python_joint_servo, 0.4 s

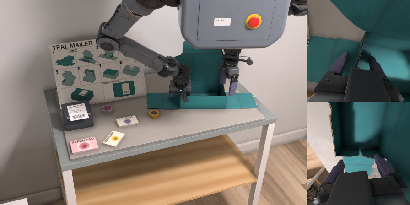R joints 65 28 -110 99 -60 -28 55, 352 -117 91, 2 1 -100, 97 22 2, 93. L joints 39 33 -103 96 -1 -61 100, 379 105 29, 51 -2 -86, -3 -100 0, 70. Torso joints 686. Base. Camera -1185 290 1016, 84 -3 -55, -4 -100 0
right.servo_j([1.127, 0.482, -1.915, 1.727, -1.055, -0.487, 0.963])
right.gripper.move(0.093)
left.servo_j([0.673, 0.579, -1.802, 1.671, -0.019, -1.059, 1.754])
left.gripper.move(0.070)
torso.move(0.686)
base.move(0.000, 0.000, 0.000)

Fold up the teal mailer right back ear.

right.servo_j([1.122, 0.474, -1.917, 1.701, -1.064, -0.459, 0.953])
right.gripper.move(0.094)
left.servo_j([0.671, 0.562, -1.824, 1.640, 0.015, -1.049, 1.752])
left.gripper.move(0.029)
torso.move(0.684)
